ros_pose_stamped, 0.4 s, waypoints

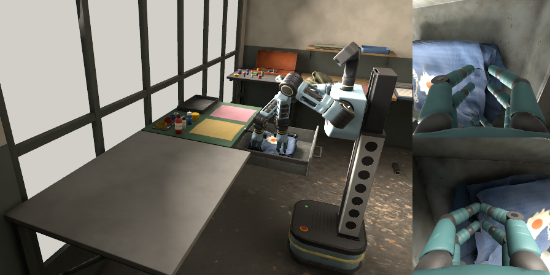R 501 -44 659, 8 -33 -94, -7 -94 33, 0, tips 19 -7 129, 19 4 127, -19 7 129, -19 -9 129. L 339 -27 680, -8 -32 -94, 1 95 -32, 23, tips 18 19 131, 19 -19 131, -19 -19 131, -19 20 131. Base. Camera 199 1776 1512, 30 -86 -40, -94 -34 3
right_pose: {position: {x: 0.5006, y: -0.0440, z: 0.6587}, orientation: {x: 0.984, y: -0.029, z: 0.046, w: 0.167}}
right_gripper: {position: 0.0000}
right_thumb: {thumb_x: 0.0189, thumb_y: -0.0070, thumb_z: 0.1287}
right_index: {index_x: 0.0186, index_y: 0.0037, index_z: 0.1272}
right_middle: {middle_x: -0.0186, middle_y: 0.0074, middle_z: 0.1288}
right_ring: {ring_x: -0.0186, ring_y: -0.0087, ring_z: 0.1288}
left_pose: {position: {x: 0.3392, y: -0.0275, z: 0.6800}, orientation: {x: -0.014, y: -0.986, z: 0.163, w: 0.037}}
left_gripper: {position: 0.0227}
left_thumb: {thumb_x: 0.0182, thumb_y: 0.0194, thumb_z: 0.1312}
left_index: {index_x: 0.0186, index_y: -0.0195, index_z: 0.1314}
left_middle: {middle_x: -0.0186, middle_y: -0.0195, middle_z: 0.1314}
left_ring: {ring_x: -0.0186, ring_y: 0.0196, ring_z: 0.1313}
base: {forward: 0.0000, left: 0.0000, turn_left: 0.000}

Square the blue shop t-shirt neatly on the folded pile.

right_thumb: {thumb_x: 0.0189, thumb_y: 0.0027, thumb_z: 0.1242}
right_index: {index_x: 0.0186, index_y: -0.0103, index_z: 0.1192}
right_middle: {middle_x: -0.0186, middle_y: -0.0115, middle_z: 0.1187}
right_ring: {ring_x: -0.0186, ring_y: 0.0104, ring_z: 0.1188}
left_pose: {position: {x: 0.3389, y: -0.0280, z: 0.6790}, orientation: {x: -0.009, y: -0.986, z: 0.164, w: 0.036}}
left_gripper: {position: 0.0336}
left_thumb: {thumb_x: 0.0181, thumb_y: 0.0251, thumb_z: 0.1312}
left_index: {index_x: 0.0186, index_y: -0.0251, index_z: 0.1314}
left_middle: {middle_x: -0.0186, middle_y: -0.0251, middle_z: 0.1314}
left_ring: {ring_x: -0.0186, ring_y: 0.0252, ring_z: 0.1313}
base: {forward: 0.0000, left: -0.0002, turn_left: 0.000}
